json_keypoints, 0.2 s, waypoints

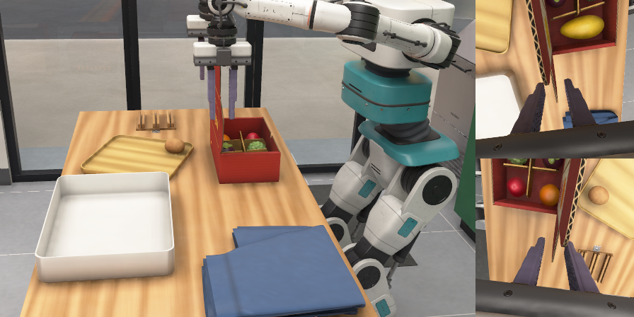R 561 -76 205, -1 -8 -100, 99 -15 0, 34. L 609 241 204, 1 8 -100, -99 15 0, 34. Base. Camera 957 1524 691, -26 -87 -41, -96 28 3
{"right": {"points": [562.1, -66.3, 324.2, 534.1, -72.1, 204.5, 587.5, -80.0, 204.6]}, "left": {"points": [608.5, 231.4, 323.6, 582.8, 244.8, 204.1, 635.9, 236.7, 203.8]}, "base": [0.0, 0.0, 0.000]}

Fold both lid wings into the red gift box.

{"right": {"points": [562.2, -67.3, 318.2, 534.2, -72.9, 198.5, 587.6, -80.8, 198.6]}, "left": {"points": [608.3, 231.6, 317.6, 582.8, 244.8, 198.0, 635.9, 236.8, 197.9]}, "base": [-0.1, 0.1, 0.000]}
